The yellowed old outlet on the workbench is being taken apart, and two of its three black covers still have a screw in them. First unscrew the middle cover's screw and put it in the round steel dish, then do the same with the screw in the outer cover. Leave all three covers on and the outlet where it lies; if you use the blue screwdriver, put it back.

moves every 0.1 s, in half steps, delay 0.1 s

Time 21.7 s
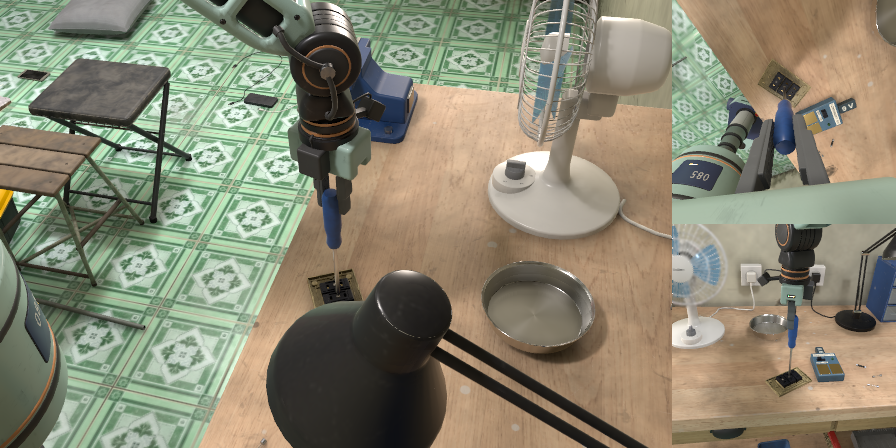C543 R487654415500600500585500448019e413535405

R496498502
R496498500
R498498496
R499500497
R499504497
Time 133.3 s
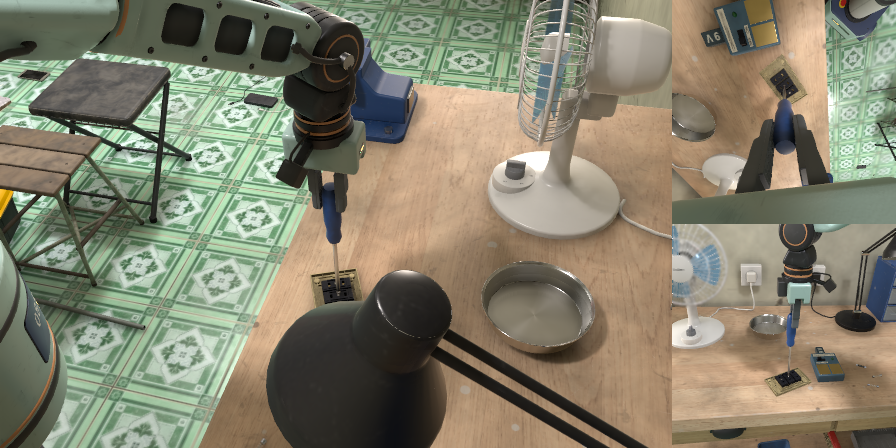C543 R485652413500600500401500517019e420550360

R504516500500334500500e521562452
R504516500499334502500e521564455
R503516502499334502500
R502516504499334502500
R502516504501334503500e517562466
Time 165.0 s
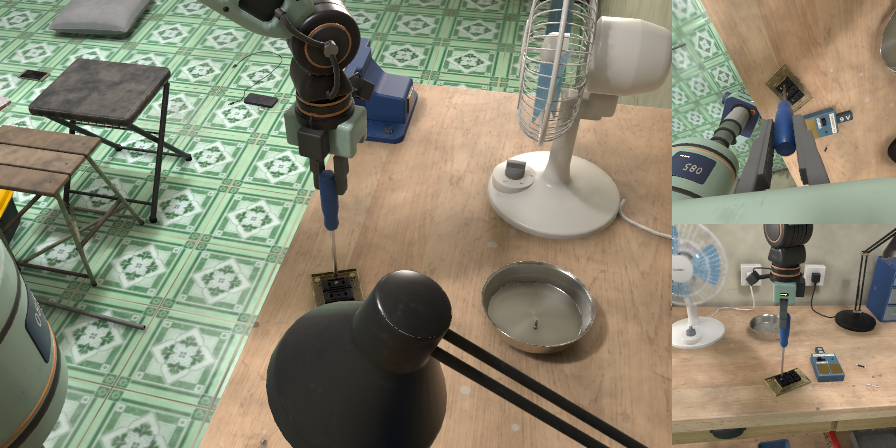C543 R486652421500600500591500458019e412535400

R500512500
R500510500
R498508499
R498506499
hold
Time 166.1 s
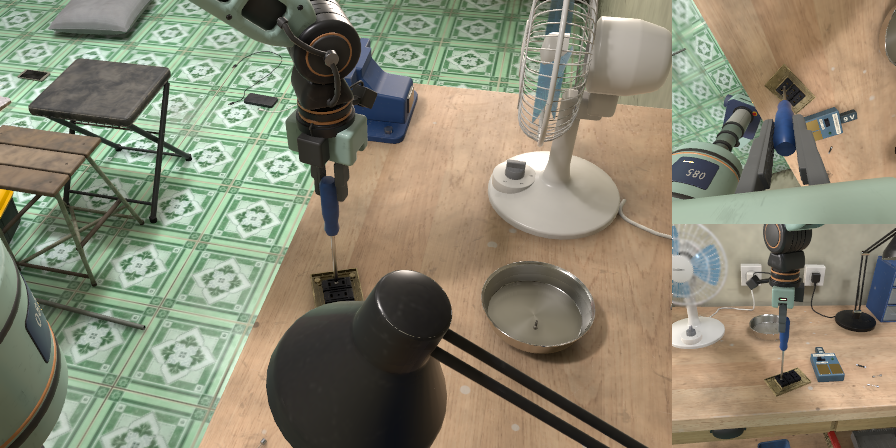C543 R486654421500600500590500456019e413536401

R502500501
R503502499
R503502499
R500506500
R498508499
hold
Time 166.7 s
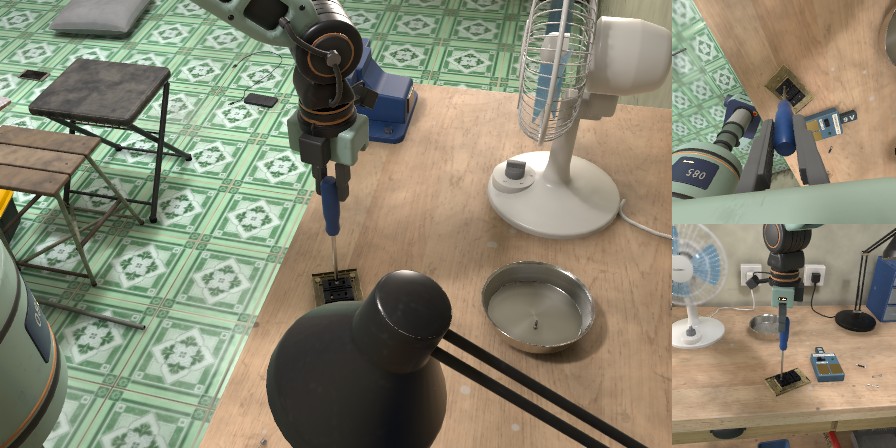C543 R486654421500600500590500456019e414536401

R498510499
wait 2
R500502500
R500498500
hold
R499500502
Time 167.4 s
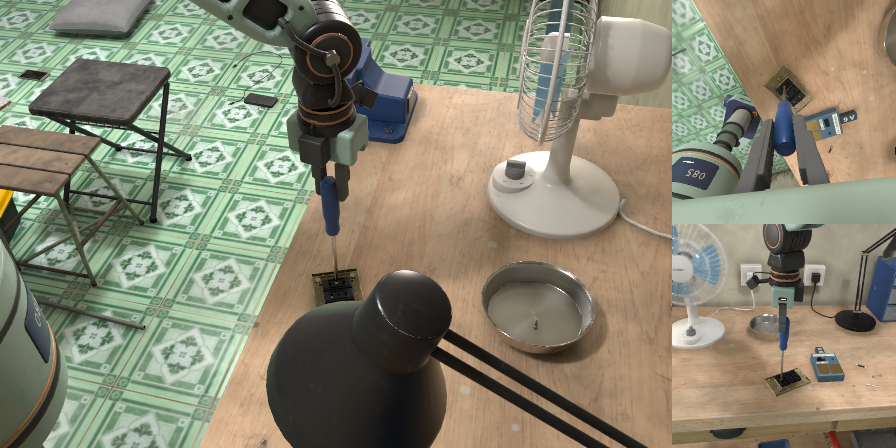C543 R486654421500600500590500455019e414536401

hold
R497500501
hold
R497500498
R498500496
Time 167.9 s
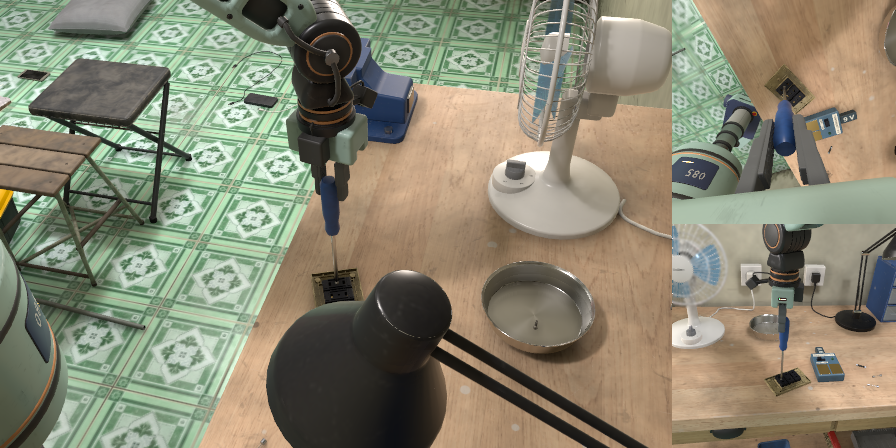C543 R486654421500600500590500456019e413536401

R500500496
R503500495
R505500499
R504500500
R502500504
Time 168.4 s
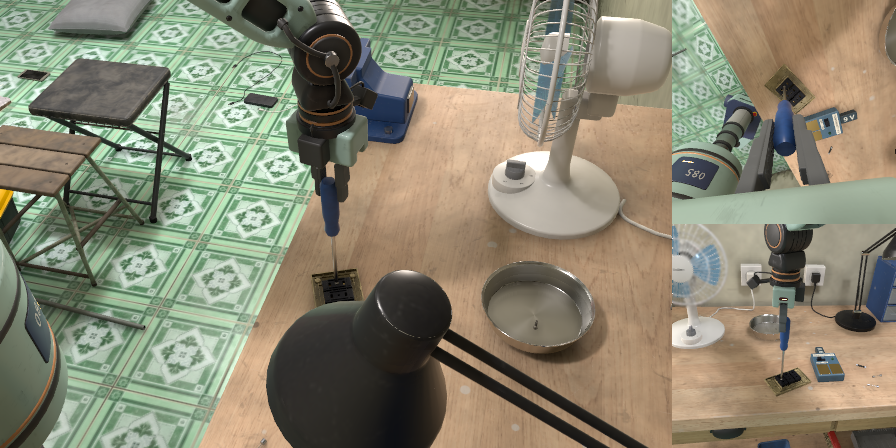C543 R486654421500600501590500456019e414536401

R500500504
R497500505
R496500502
R496500500
hold
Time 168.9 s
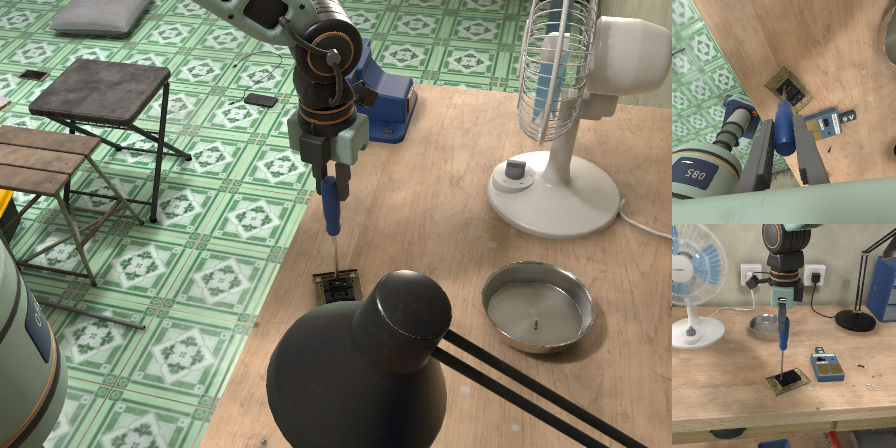C543 R486654421500600500590500456019e414536402

R499500497
R501504498
R500508500
hold
hold
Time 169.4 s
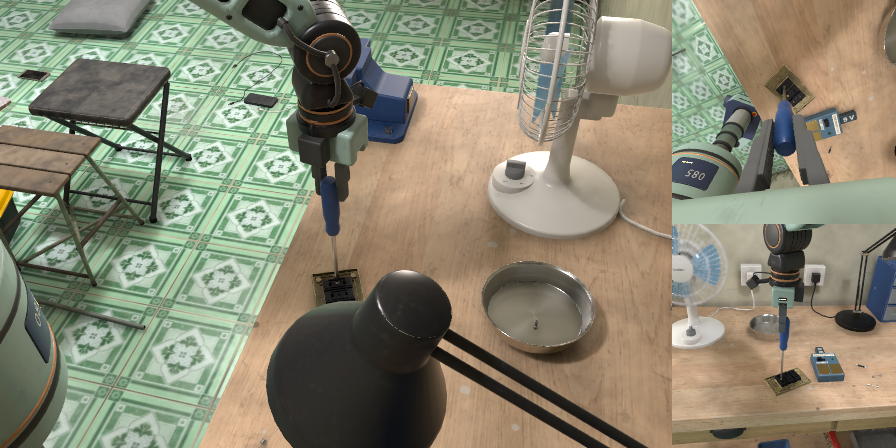C543 R486654421500600500590500456019e414536401

hold
R500502500
R500498500
hold
R500500500
R499500502
R497500501
hold
R497500498
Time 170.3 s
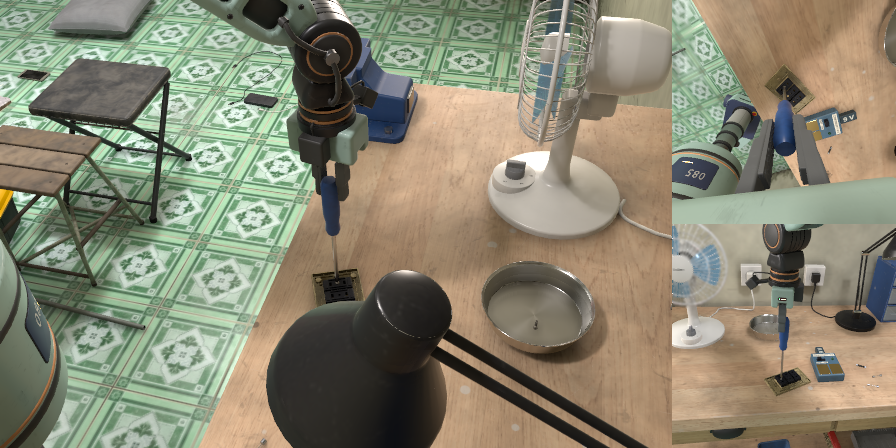C543 R486654421500600500590500456019e413536402

R498500496
R500500496
R503500495
R505500499
R504500500
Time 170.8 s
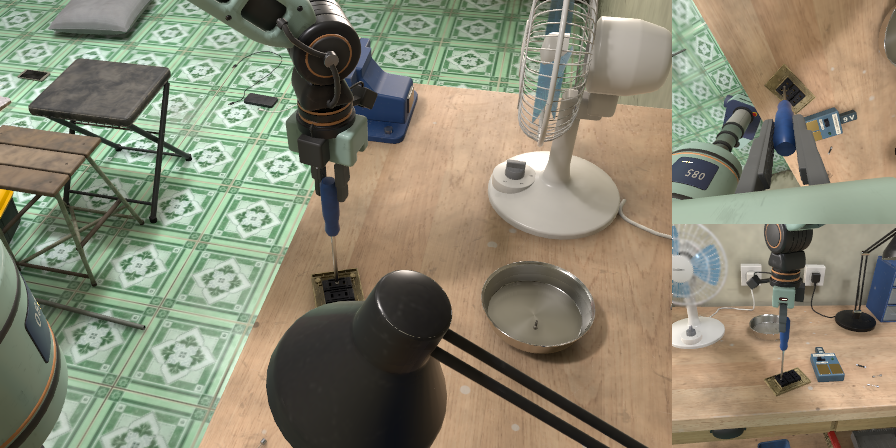C543 R486654421500600500590500456019e413536401

R502500504
R500500504
R497500505
R496500502
R496500500
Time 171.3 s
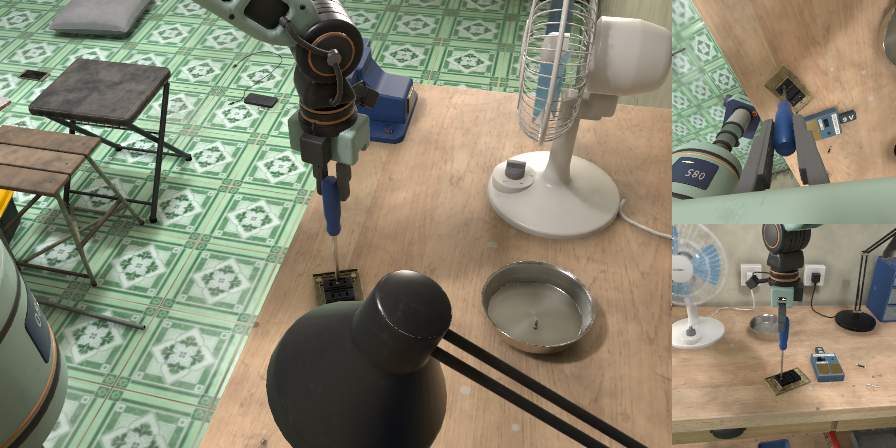C543 R486654421500600500590500456019e414536402

hold
R499500497
R501504498
R501508498
hold
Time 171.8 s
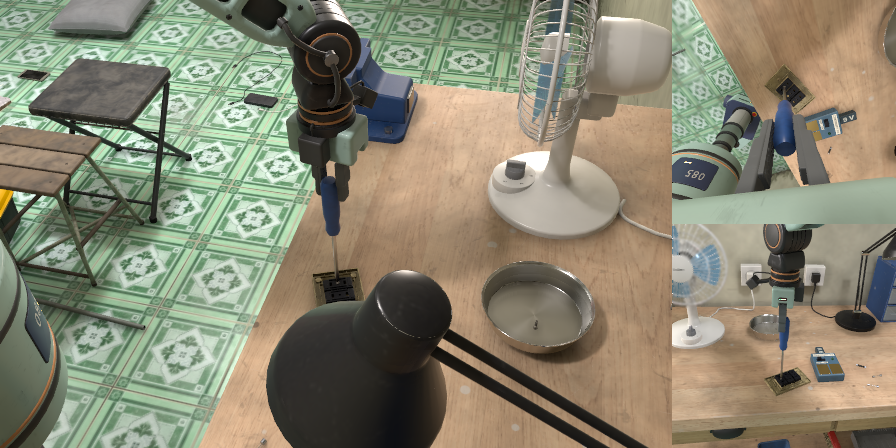C543 R486654421500600500590500456019e413536401

R498510499
hold
hold
R500514500e508506493
R500518500500492500500
R498520499500452500500
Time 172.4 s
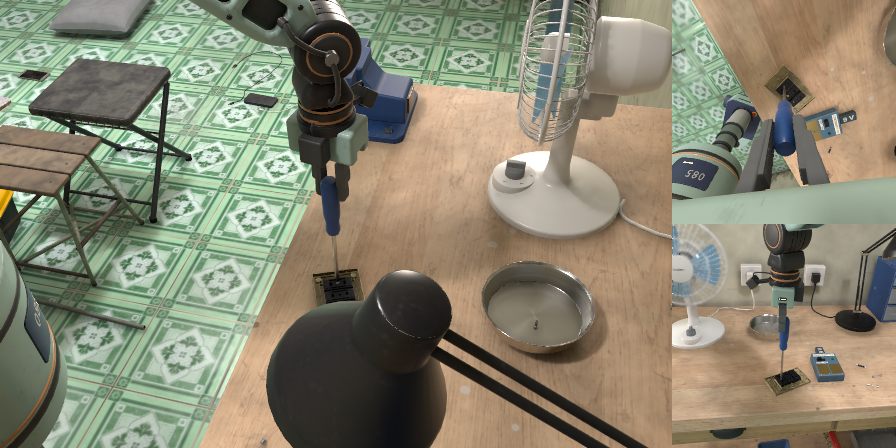C543 R486654421500600500590500456019e414536401

R496520500500402500500
R494520499500362500500
R492520498500342500500e517514443
R493520496500336500500e518518437
R494520494500334500500
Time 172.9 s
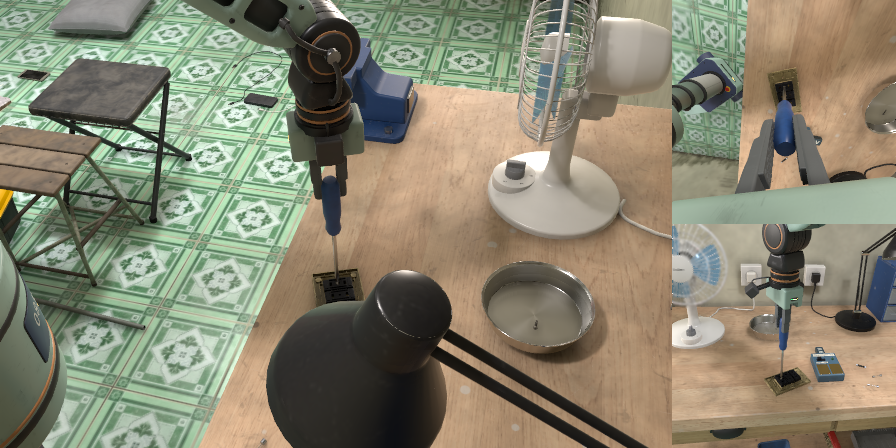C543 R485654421500600500597500526019e415536396

R497520494502334501500
R497520494500334500500
R500520493500334500500e521530436
R500520493500334500500e520532433
R501520494502334501500e522538430
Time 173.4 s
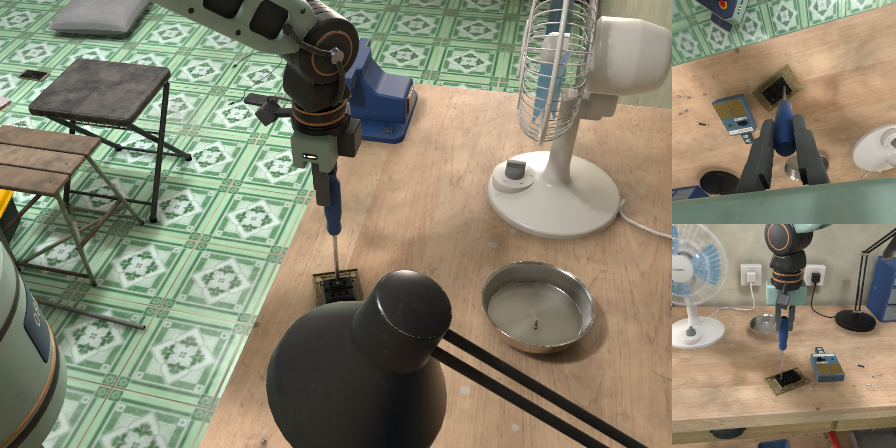C543 R484654420500600499519500598019e417539384

R502520492502334501500e523540432
R503520495502334501500e522544434
R505520496502334501500e524546435
R505520496502334501500e524550438
R506520497502334501500e524554438
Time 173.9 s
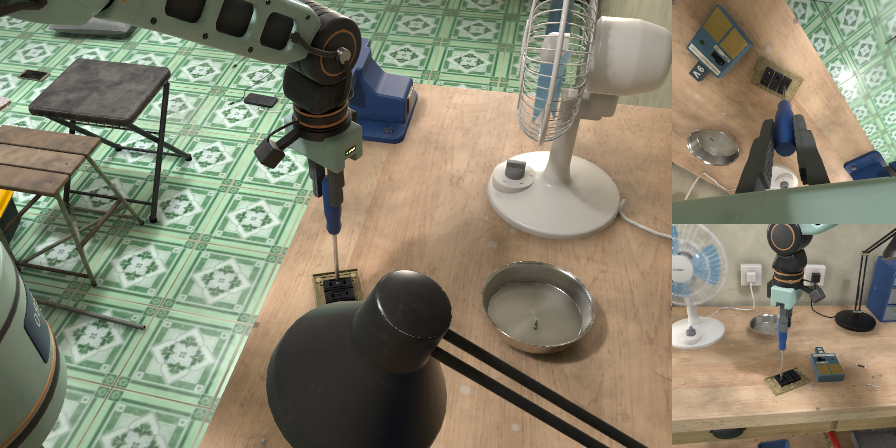C543 R485654419500600499420501560019e420545371

R505520499502334501500e524558442
R507520500502334501500e523560444
R506520501502334501500e523560448
R506520501502334501500e523562451
R505520503500334500500e523562456
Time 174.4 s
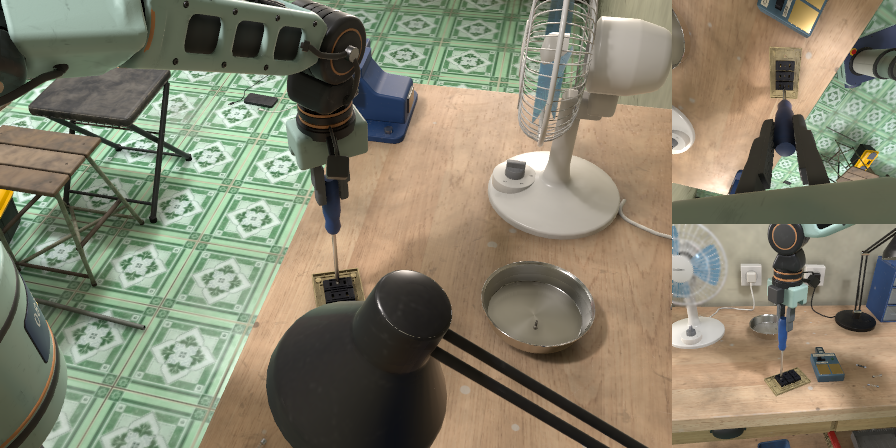C543 R486654419500600500417500444019e424556359

R504520505500334500500e522564457
R502520504500334500500e520564461
R502520504502334501500e518562464
R500520504502334501500e515560465
R500520504502342501500e516556472
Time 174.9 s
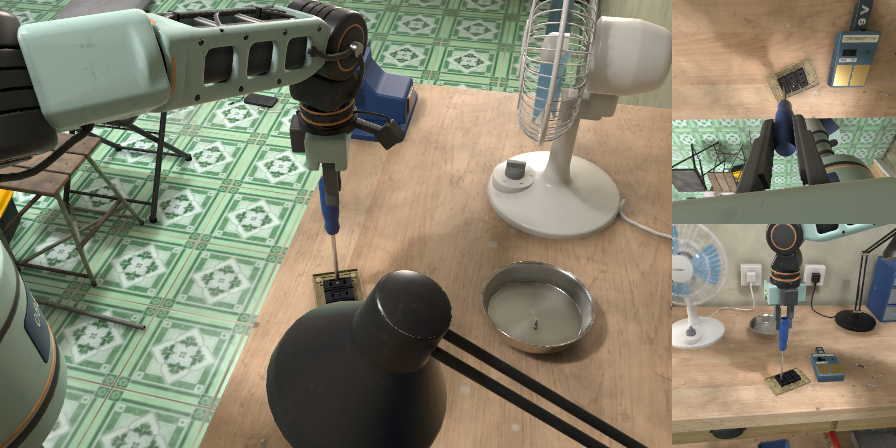C543 R486654420500600499503499400019e427565353

R500520504502382501500e512544479
hold
hold
R500520500
hold
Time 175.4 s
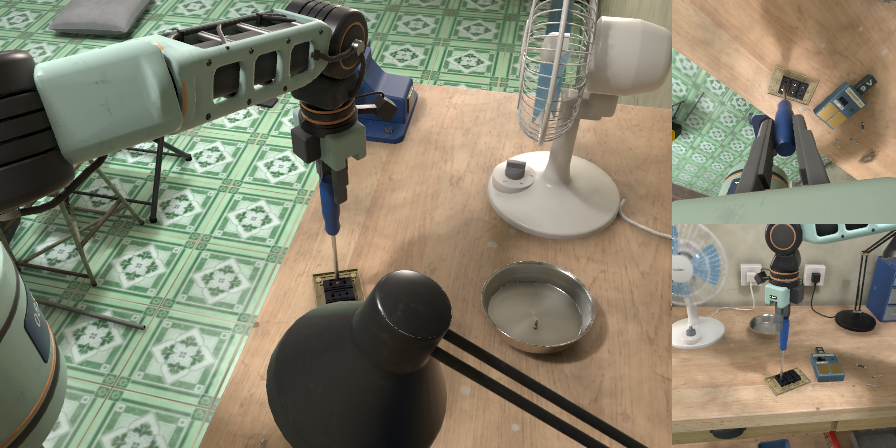C543 R486654421500600499561500420019e429571350

hold
R501520498503518499500
R501518498501536498500
R501510498501536498500
R500502500
R500494500
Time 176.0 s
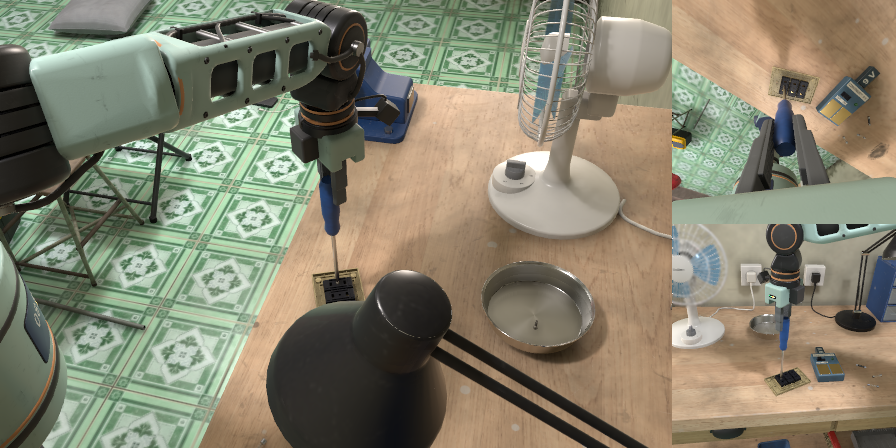C543 R486654420500600500550500414019e428569351

R500490500500512500500
R501488498500550500500e495486504
R500492496500596500500e493474512
R500496496500634500500e489462519
R499500495500650500500
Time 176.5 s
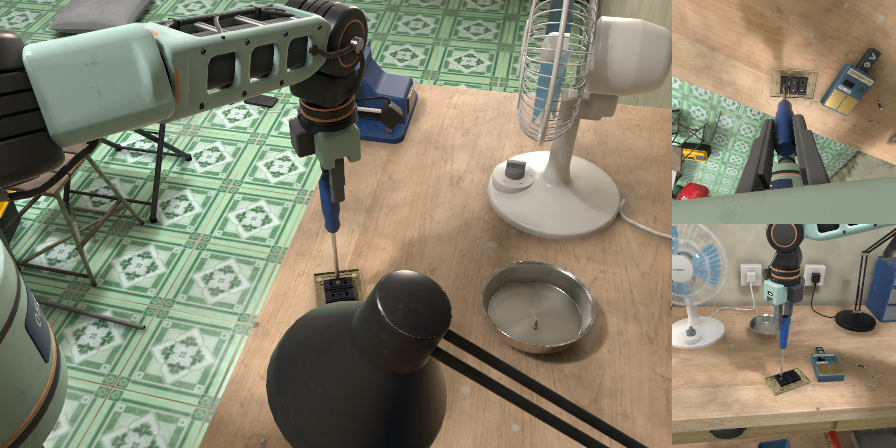C543 R486653420500600500528500404019e427567351

R499498495500656500500
R497498494500658500500e483450534
R496498495500660500500
R495498497500660500500e483452538
R495498497500660500500
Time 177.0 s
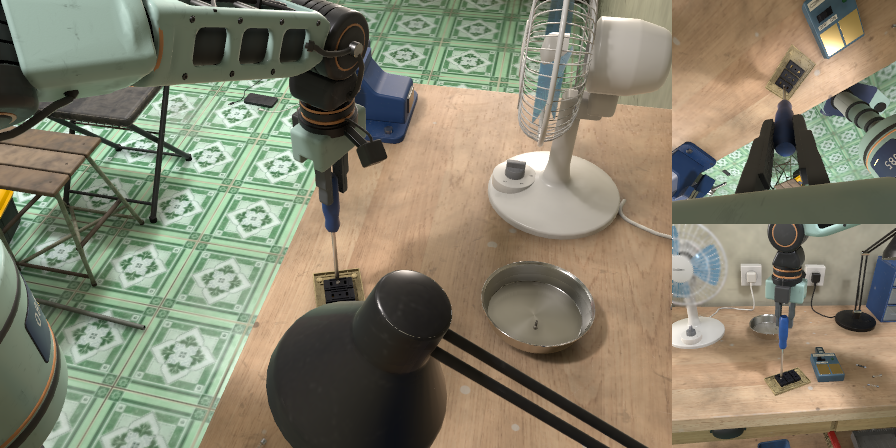C543 R486653419500600500423500436019e424555359

R494498499500658500500e481452545
R494498499498658499500
R493498500498658499500e483456550
R495498501498660499500
R496498502500660500500
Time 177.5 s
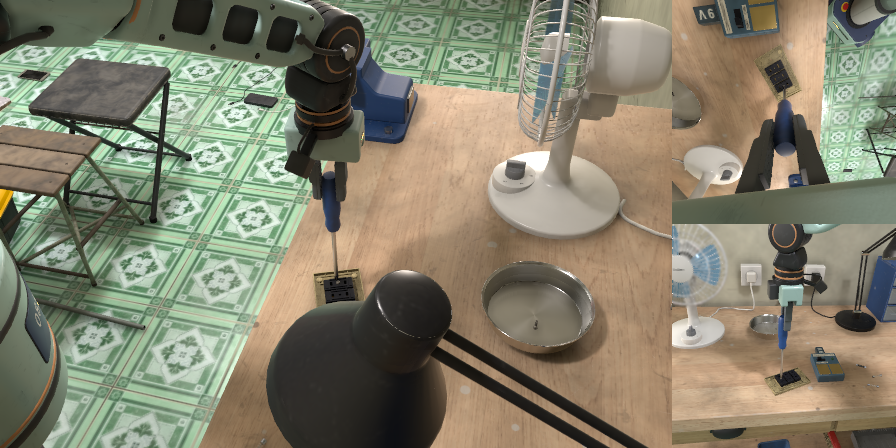C543 R485653419500600500404500528019e421548367

R495498504500660500500
R497498505500658500500e484468556
R497498505500658500500
R500498504500658500500
R501498505500658500500e486478557
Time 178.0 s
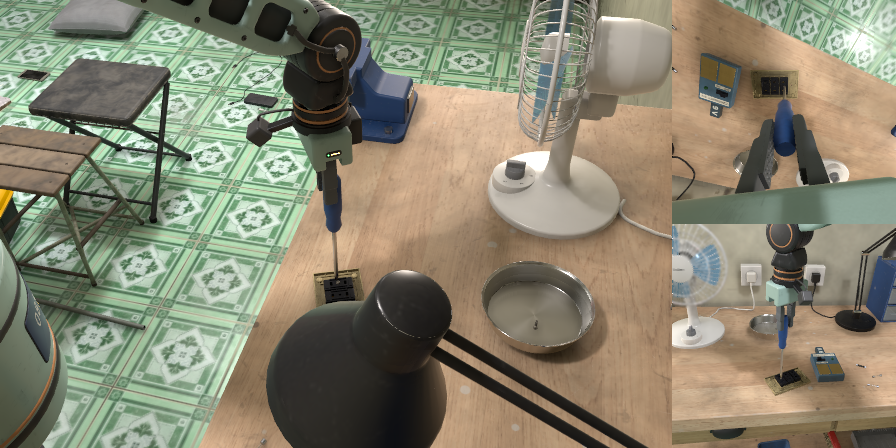C543 R484653420500600500480500598019e418541378

R501498505498658499500
R504498505498658499500e490484554
R502498504498660499500
R505498503501660498500
R505498503501660498500
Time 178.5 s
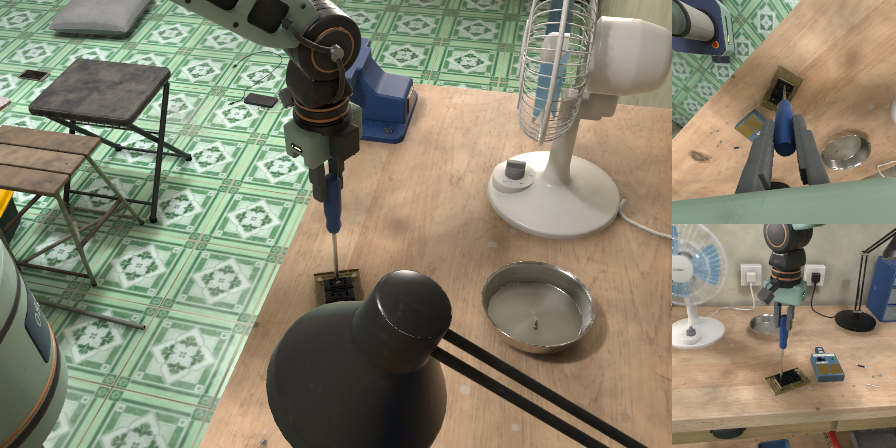C543 R485653421500600500578500563019e415537389

R504498500500658500500e492494551
R505498499500650500500
R505498499500610500500
R503500499
R500506500498524499500
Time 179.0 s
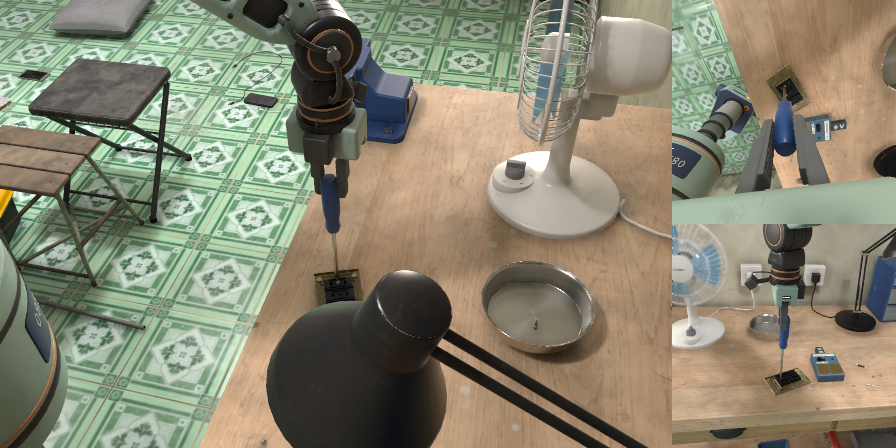C543 R486653421500600500594500466019e413536399

R498514499
R498514499500502500500
hold
hold
hold
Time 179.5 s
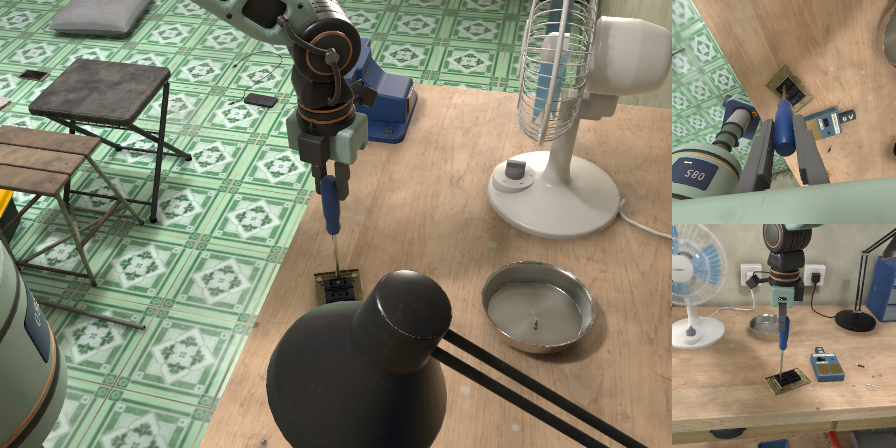C543 R486654421501600500590499455019e414536401

hold
R498502499
R498496499
hold
hold
R498498496
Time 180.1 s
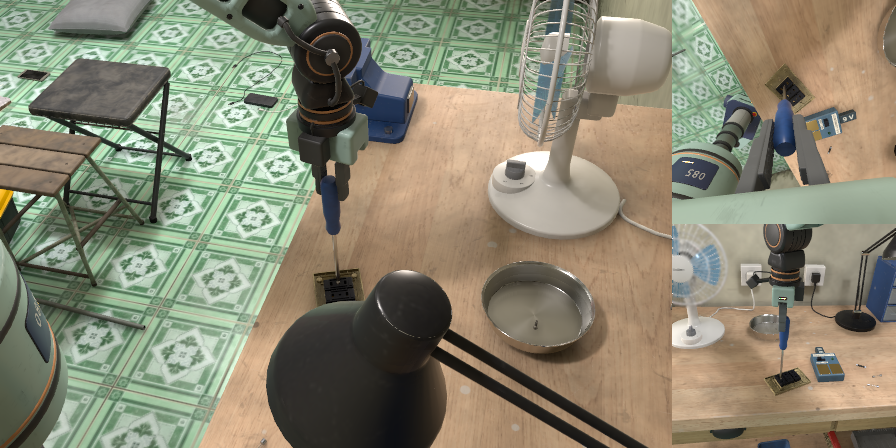C543 R486654421500600500590500455019e413536401

R499500497
R498502496
hold
R498506499
R500506500
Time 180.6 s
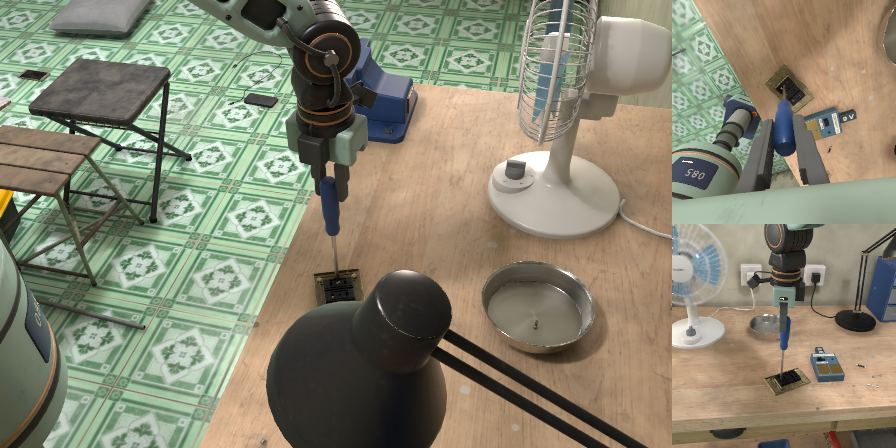C543 R486654420500600500590500456019e413536400

hold
R499506502
hold
hold
R501514503
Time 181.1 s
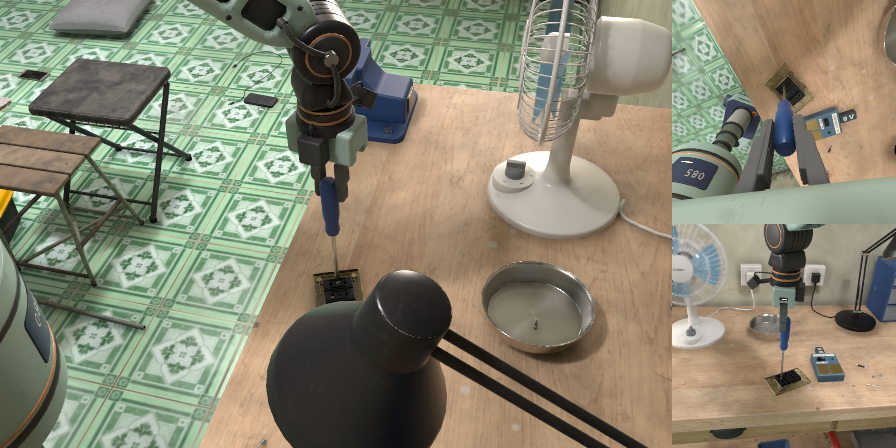C543 R486654421500600500590500456019e414536401

R501520503500492500500
R501520503500452500500e515512478
R498520503502402501500
R495520501502362501500
R494520499502342501500
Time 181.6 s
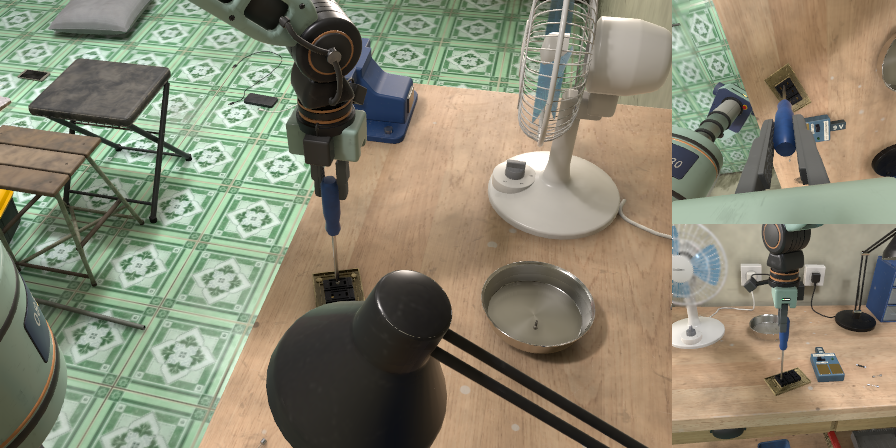C543 R486654421500600499598500483019e414536399

R494520499502336501500e517516438
R494520499502334501500e517520434
R496520495502334501500e518524432
R496520495502334501500e518526432
R497520494502334501500
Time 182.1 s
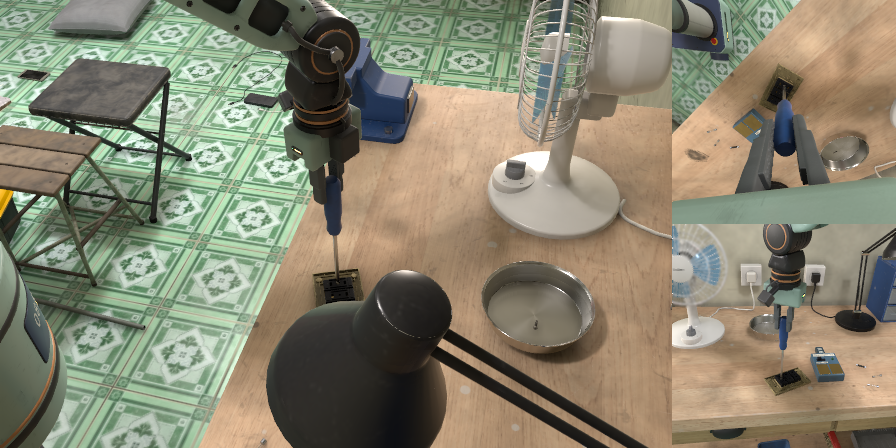C543 R485654421501600499560500580019e416538388

R499520495501334503500
R500520493501332503500
R501520494501332503500e523542432
R501520494501334503500e524546431
R503520495501334503500e524550431
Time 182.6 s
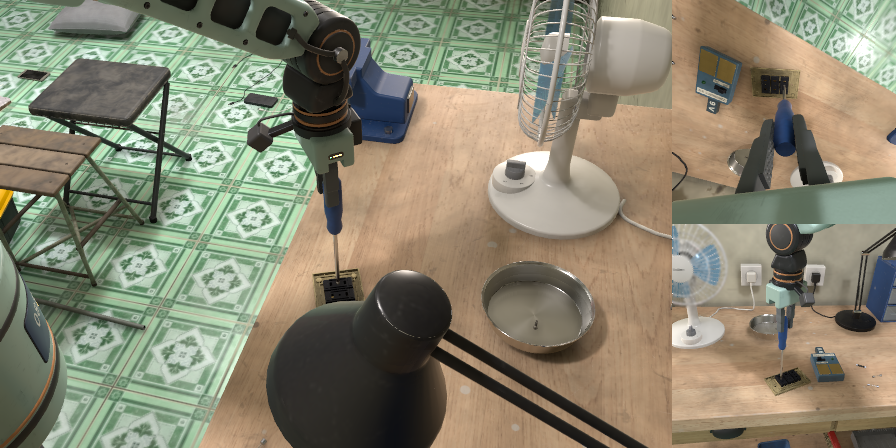C543 R485654420501600499454501589019e419542376

R503522495501334503500e524552435
R504522498502334501500e523554440
R504522498502334501500e524556442
R505522499501334503500e525560445
R506522501501334503500e524562449
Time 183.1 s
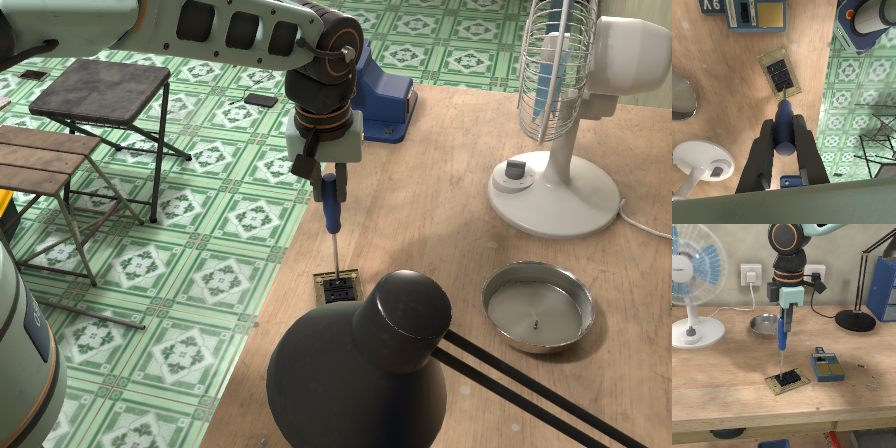C543 R485654419500600500400500497019e422550364

R506522501501332503500e523564451
R505522503502334501500e521564455
R503522502502334501500e519562458
R502522504502334501500e519562463
R501522505502334501500e518562464
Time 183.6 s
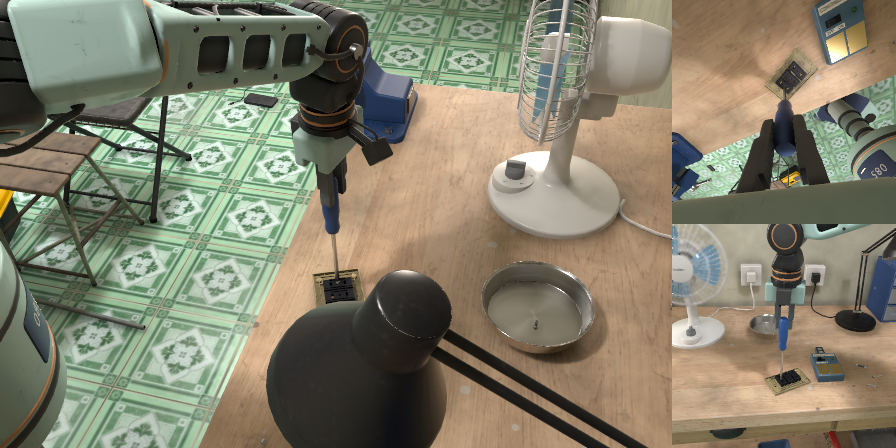C543 R486654420500600500459500409019e426561356

R500522504500332500500e517562466
R500522504502342501500e515558470
R498522503502382501500e511546476
hold
hold
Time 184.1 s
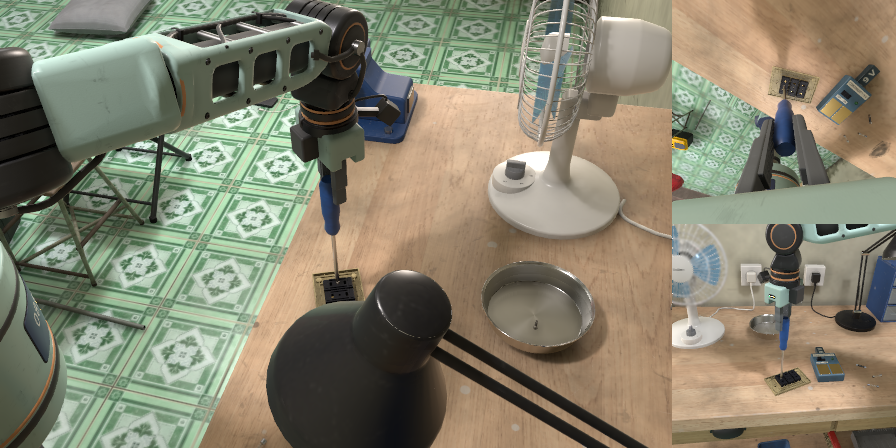C543 R486654421500600499555500417019e429570350

R500522500
hold
hold
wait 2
R500522500501518498500
R501520498501534498500
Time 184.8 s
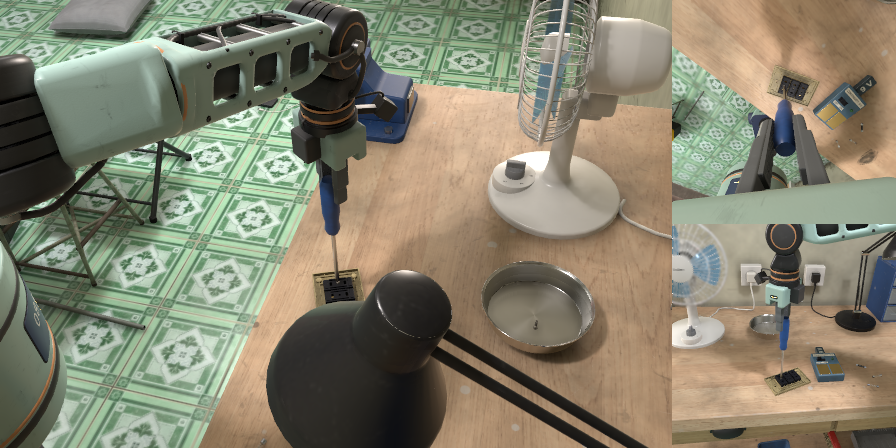C543 R486654421500600499561500421019e429571350

R501512498501534498500
R501502498
R500494500
R500490500500512500500
R499490497500550500500e494484503
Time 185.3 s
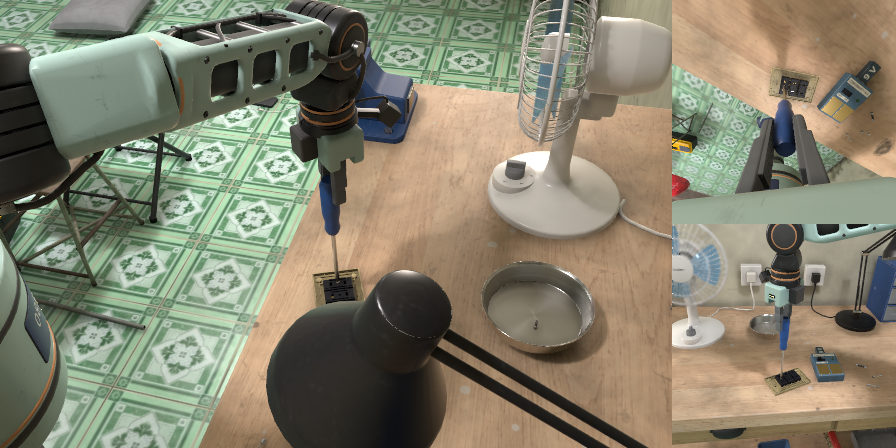C543 R486654420500600500548500412019e428569350

R499492495500596500500e491472511
R500496493500634500500e487460518
R499498495500650500500
R498498496500656500500e483450529
R496498495500658500500
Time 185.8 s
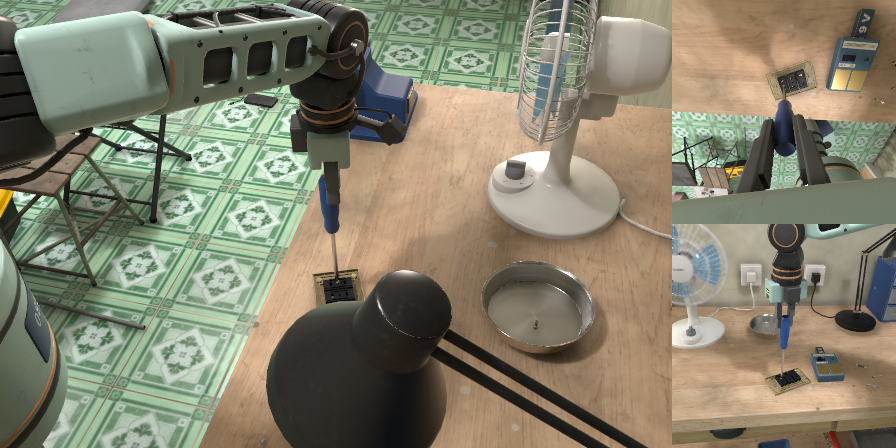C543 R486653420500600500489500401019e426564353

R497498494500660500500e483450534
R496498495500660500500
R495498497498660499500e482450543
R494498499498660499500
R493498500500658500500
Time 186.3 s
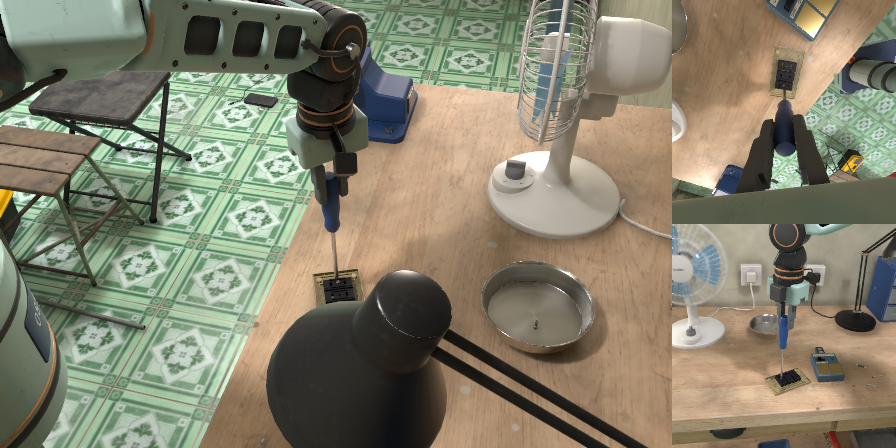C543 R486653419500600500407500464019e423553360

R493498500500658500500e481456549
R495498501500658500500
R496498502500660500500
R495498504500660500500e484464556
R497498505500660500500
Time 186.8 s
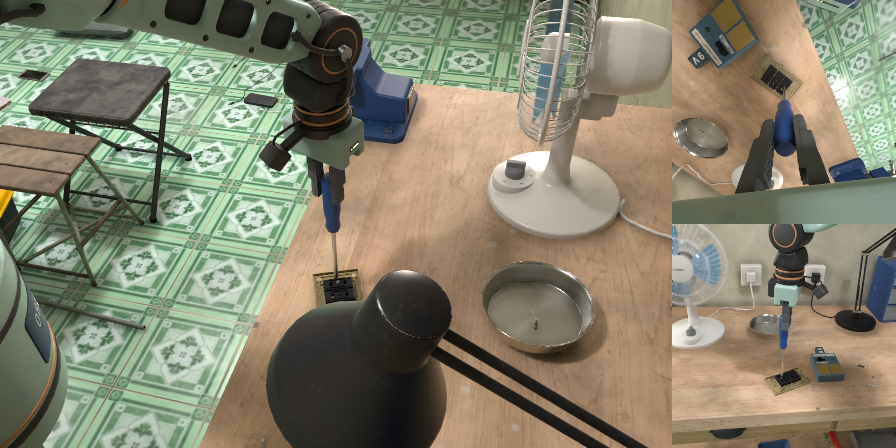C543 R485653419500600500424500566019e419545370

R497498505500660500500
R500498504500658500500e488474558
R501498505498658499500
R501498505498658499500
R502498504498660499500e489484556
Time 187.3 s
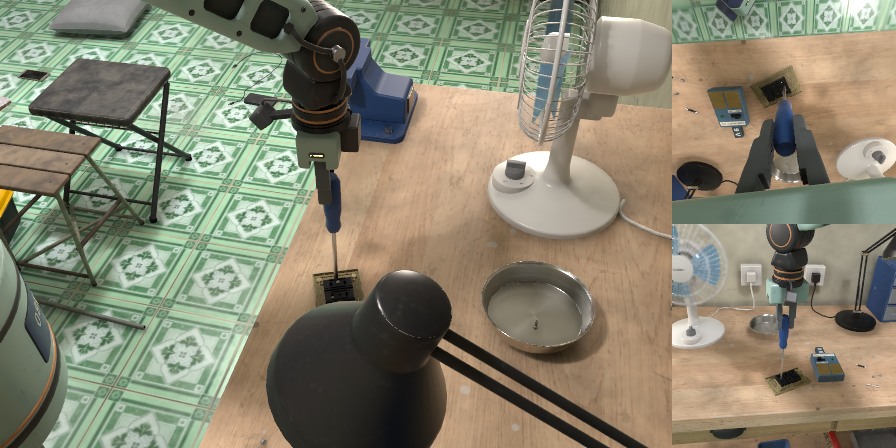C543 R484653420500600500523500597019e416539382

R502498504500660500500
R505498503501660498500
R506498501500658500500
R506498501500658500500e492492553
R504498500500650500500
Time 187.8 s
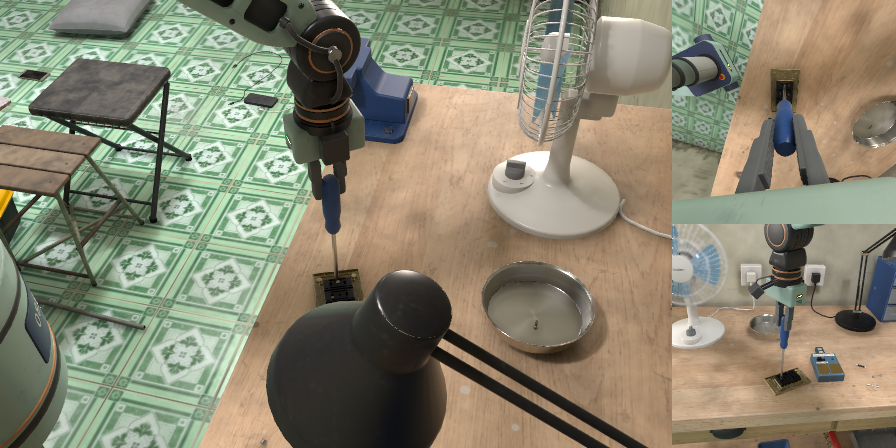C543 R485653421500600500597500524019e414536393

R504498498498610499500
R501500498498564499500
R500508500
R500514500
hold
